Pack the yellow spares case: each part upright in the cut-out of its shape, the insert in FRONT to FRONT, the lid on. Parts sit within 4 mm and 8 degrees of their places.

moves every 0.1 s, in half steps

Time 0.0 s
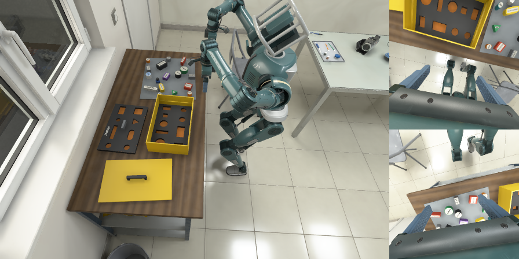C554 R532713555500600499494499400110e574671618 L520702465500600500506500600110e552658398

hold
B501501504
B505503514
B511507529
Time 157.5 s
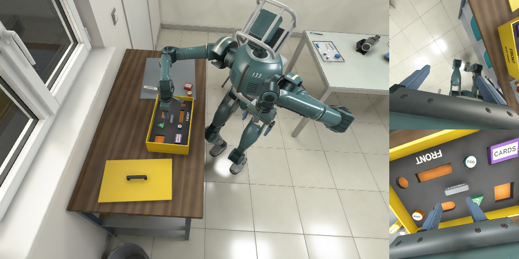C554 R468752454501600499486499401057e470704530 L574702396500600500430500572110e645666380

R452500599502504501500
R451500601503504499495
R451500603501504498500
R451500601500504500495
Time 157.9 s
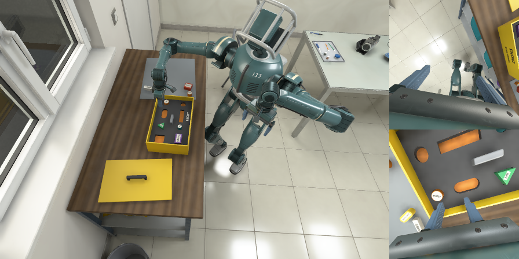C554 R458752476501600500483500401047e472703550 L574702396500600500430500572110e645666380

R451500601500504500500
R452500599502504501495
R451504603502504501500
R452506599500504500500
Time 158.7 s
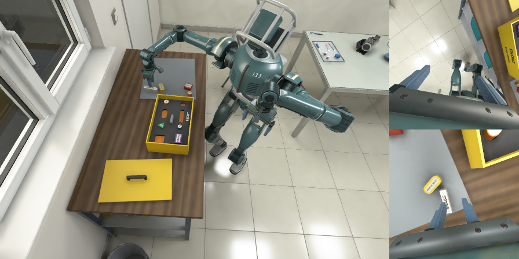C554 R438755518500600500479500402037e485700578 L574702396500600500430500572110e645666380

R476538551
R483542532
R492542516
R496536507
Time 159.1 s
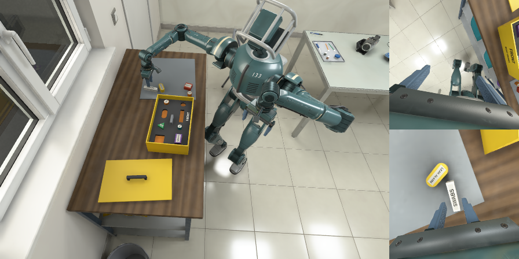C554 R434764527500600500477500403037e487700580 L574702396500600500430500572110e645666380

R499522502
R500510500
hold
hold
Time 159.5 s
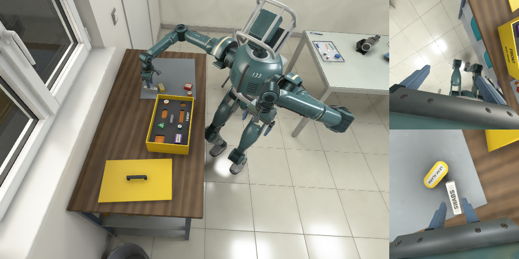C554 R434767527500600500477500403037e487700580 L574702396500600500430500572110e645666380

R501512498
R501524498501500498500
R501530498
R501528498
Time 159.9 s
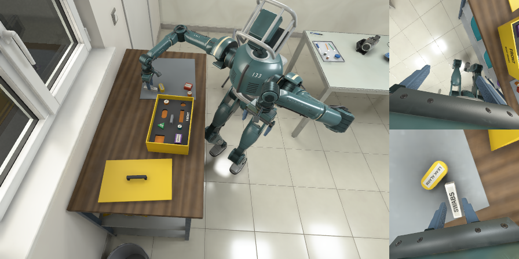C554 R434771527501600501477501403037e486701579 L574702396500600500430500572110e645666380

R500518500
R500510500500502500497
R500506500
R500504500
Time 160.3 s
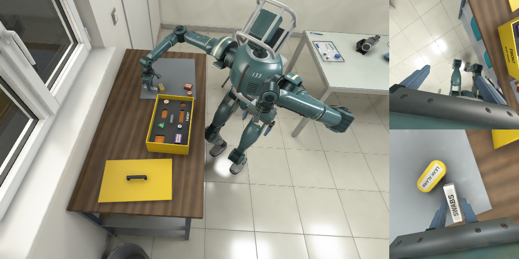C554 R434774527501600500476501403034e486702578 L574702396500600500430500572110e645666380

R500502500500500500497
hold
R500500500500500500497
hold
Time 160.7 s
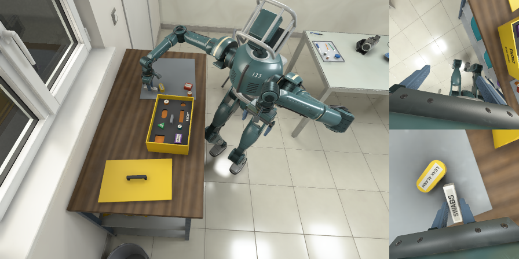C554 R434774527501600501476501403028e486702578 L574702396500600500430500572110e645666380

R500500500500500500497
hold
R500500500500500500497
hold
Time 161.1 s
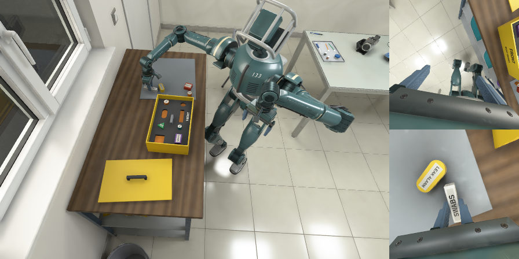C554 R434774527501600501476501403022e486702578 L574702396500600500430500572110e645666380

R500500500500500500497
hold
R500496500500500500497
R502482501500500500497
R503462499500500500497
R505442494500504500497
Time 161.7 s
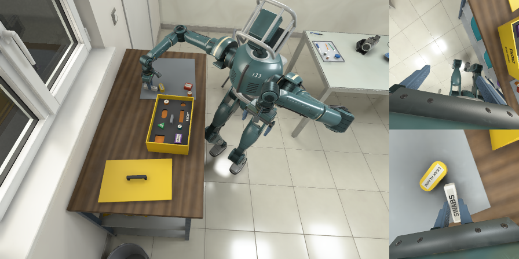C554 R434770527501600501477501403021e487701579 L574702396500600500430500572110e645666380

R512428486500508500497
R523428474500516500500
R532436460500524500497
R540448449500530500500
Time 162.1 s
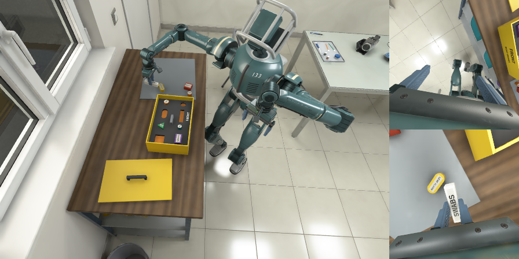C554 R439756521500600500465500406021e487699579 L574702396500600500430500572110e645666380

R549460442500536500500
R550472438500538500500e483496480
R550480438500538500500e481498476
R550488438500538500500e479500471
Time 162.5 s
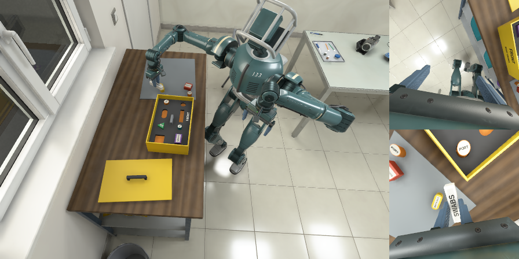C554 R449748508500600500441500419021e483699575 L574701396500600500430500572110e645665380

R552492439500538500500e479506466
R551496437498538499500e478506464
R551500437498538499500e477504458
R551500437500538500500
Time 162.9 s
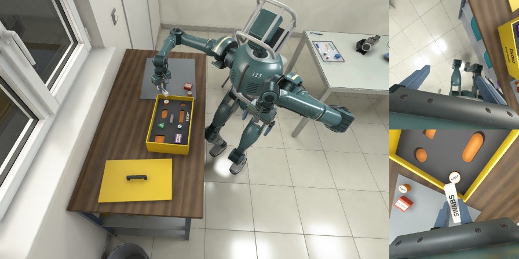C554 R460748494500600500421500438021e479700567 L574702396500600500430500572110e645666380

R550500438500538500500
R550502438498538499500
R550504438498540499500
R550504438500540500500
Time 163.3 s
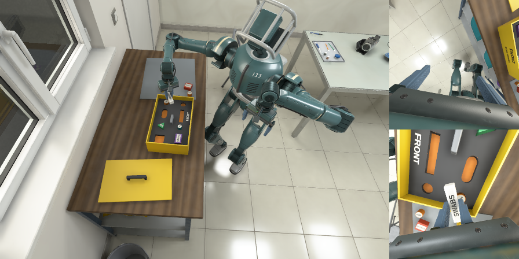C554 R471748480500600500407500463021e474702556 L574702396500600500430500572110e645666380

R550506438500538500500
R550508438498536499500
R550508438498538499500
R547512441498536499500
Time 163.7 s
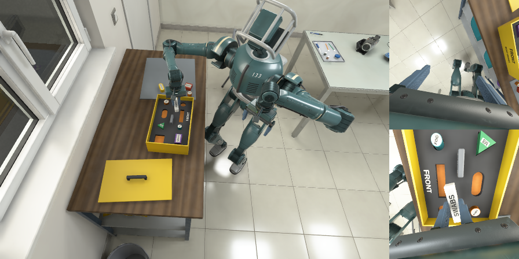C554 R482749467500600500401500490021e471704541 L574702396500600500430500572110e645666380

R542518445498532499500
R531524462500524500500e499506454
R519530476500516500500
R508526489
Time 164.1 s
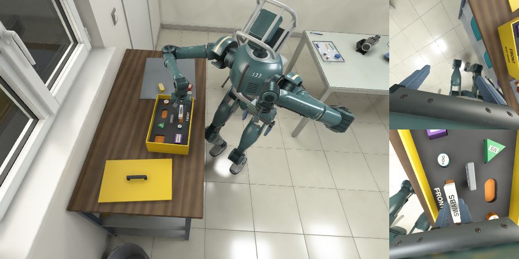C554 R489754458500600500400500508021e470706531 L574702396500600500430500572110e645666380

R505520496
R500510500
hold
hold
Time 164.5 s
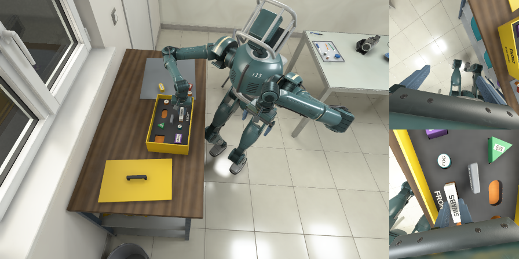C554 R490757458501600499400501509021e470707531 L574702396500600500430500572110e645666380

hold
R500502500
R500506500501502498500
R499512502
R500514500
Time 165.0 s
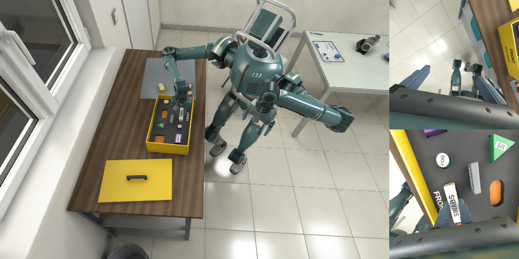C554 R490759458501600500401501510021e470708531 L574702396500600500430500572110e645666380

R500514500
R500514500
R500514500
R500510500
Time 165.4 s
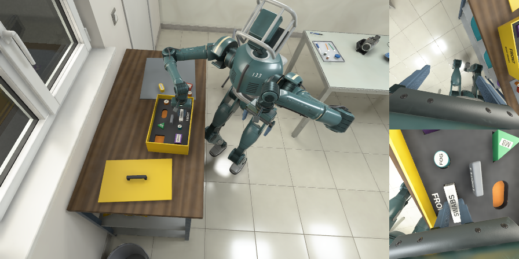C554 R490762458501600500401501510021e470709531 L574702396500600500430500572110e645666380

hold
R500502500
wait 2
R500500500500500500508
hold
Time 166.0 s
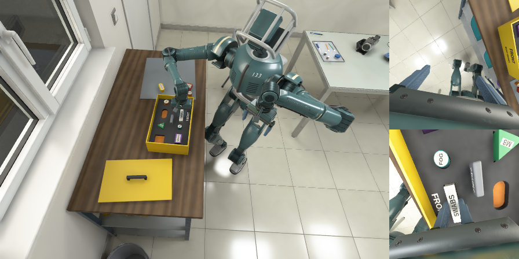C554 R490762458501600500400501510027e470709531 L574702396500600500430500572110e645666380

hold
hold
R500490500
R499474502
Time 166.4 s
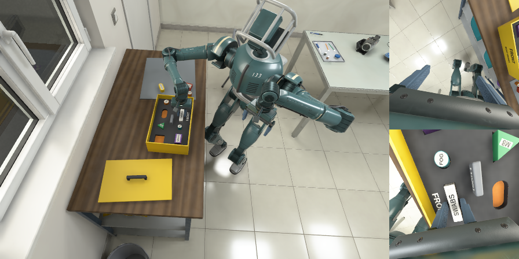C554 R490761458501600500400501510029e470709531 L574702396500600500430500572110e645666380

R496460507500498500500
R491456518500496500500
R483462532500494500500
R474472550500492500500
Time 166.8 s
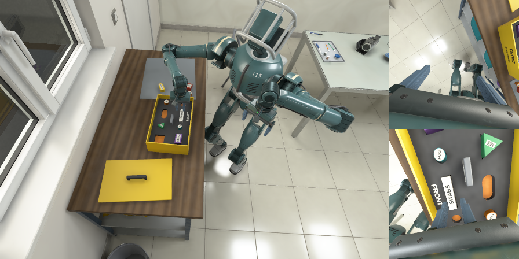C554 R487752463501600499400501507029e470705535 L574702396500600500430500572110e645666380

R465480567500488500500
R458490584502484501500
R453500593502484501515
R450506596500484500500
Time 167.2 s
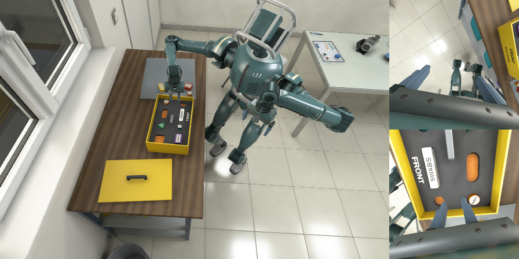C554 R479750479501600500400501497034e473703554 L574702396500600500430500572110e645666380

R450508596500482500500
R448508599502482501500
R449510597502482501500
R450512596500482500500
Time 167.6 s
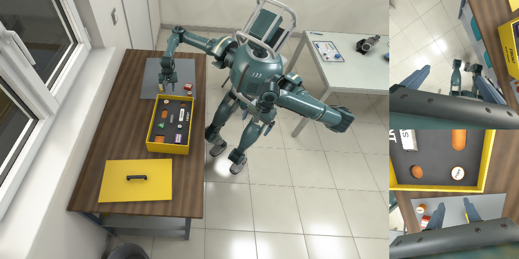C554 R466753503500600500402500482044e483700574 L574702396500600500430500572110e645666380

R450514596500484500500
R451518594502484501500
R455524585502484501500
R462528573500486500500
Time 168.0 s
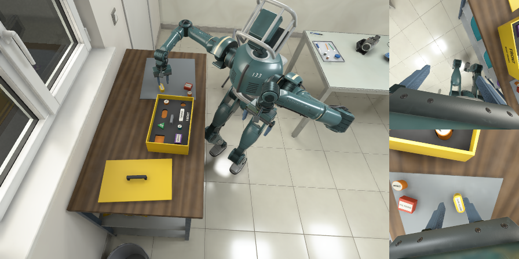C554 R457757522500600500404500471044e493696587 L574702396500600500430500572110e645666380

R468532556500490500500
R478538538500492500500
R489540521
R495534509
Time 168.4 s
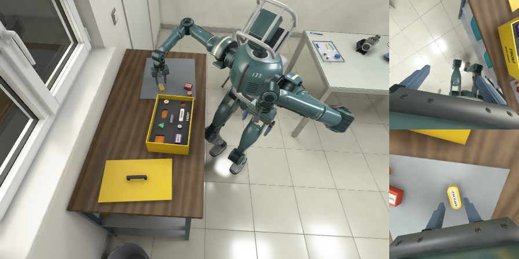C554 R453765530500600500406500466044e497695590 L574702396500600500430500572110e645666380

R499522502
R500510500
hold
hold
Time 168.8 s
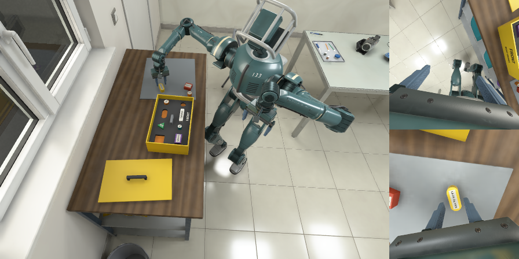C554 R453767530500600500406500466044e496695589 L574702396500600500430500572110e645666380

R501512498
R499524497
R499528497
R500526500
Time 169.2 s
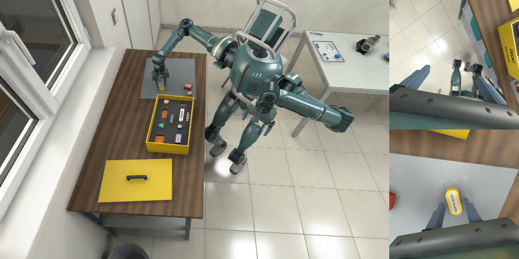C554 R453772529500600500406500466044e495696588 L574702396500600500430500572110e645666380

R500520500
R500512500500500500495
R500506500
R500502500500500500495
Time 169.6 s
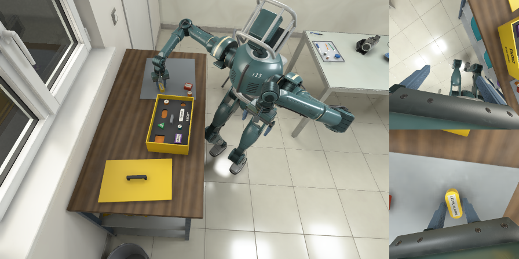C554 R453774529500600500406500466036e495696588 L574702396500600500430500572110e645666380

hold
R500500500500500500495
hold
R500500500500500500495
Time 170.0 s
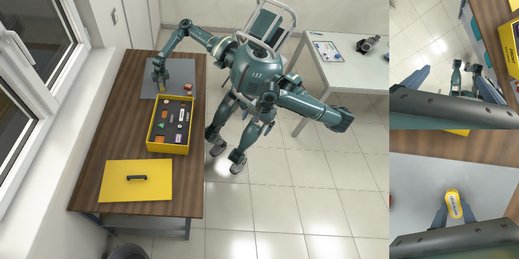C554 R453774529500600500406500466030e495696588 L574702396500600500430500572110e645666380

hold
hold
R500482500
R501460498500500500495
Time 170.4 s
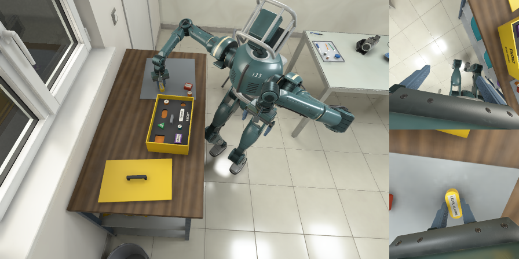C554 R453772529500600500406500466029e495696588 L574702396500600500430500572110e645666380

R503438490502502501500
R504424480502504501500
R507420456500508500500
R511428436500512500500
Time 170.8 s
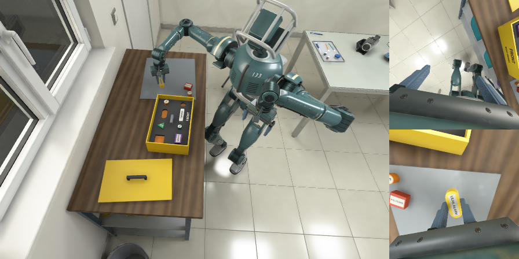C554 R454756522500600500404500471025e494696588 L574702396500600500430500572110e645666380

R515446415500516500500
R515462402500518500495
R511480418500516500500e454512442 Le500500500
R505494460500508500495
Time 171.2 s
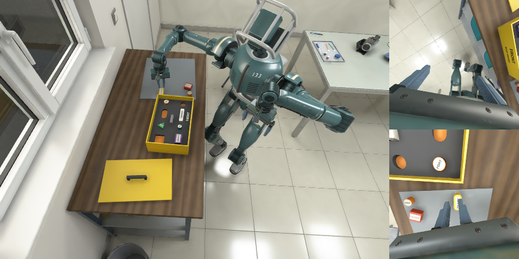C554 R456749505500600501402500482015e484699576 L574702396500600500430500572110e645666380

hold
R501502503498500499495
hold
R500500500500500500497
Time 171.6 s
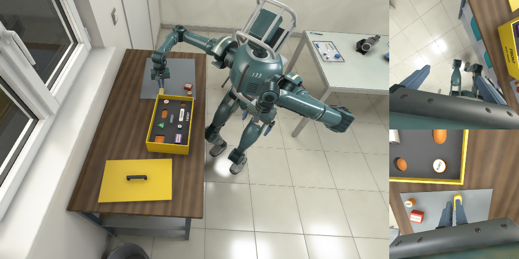C554 R456749505500600500402500482005e484699575 L574702396500600500430500572110e645666380

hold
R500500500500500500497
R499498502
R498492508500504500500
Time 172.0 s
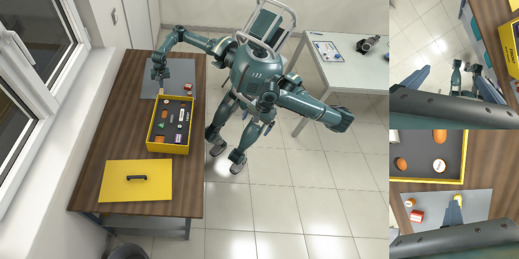C554 R456748505500600500402500482000e484699575 L574702396500600500430500572110e645666380

R495494518500508500500
R493518530500514500500
R491542538500518500500
R489556542500520500500
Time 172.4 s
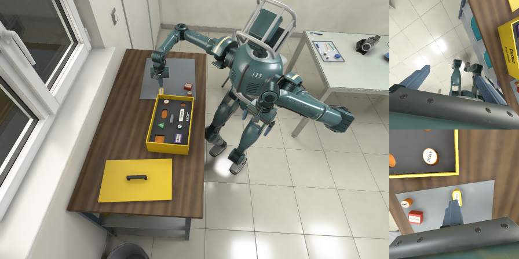C554 R455753512500600500400500493000e487699579 L574702396500600500430500572110e645666380

R488560539500518500540
R489556533500514500540
R493546521500510500540
R497534510500506500535
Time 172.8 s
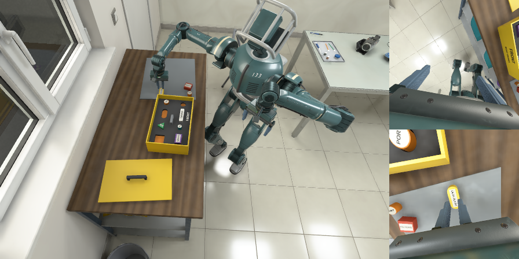C554 R453765518500600500400500503023e490698583 L574702396500600500430500572110e645666380

R498524504
R500510500
hold
hold
R500500500
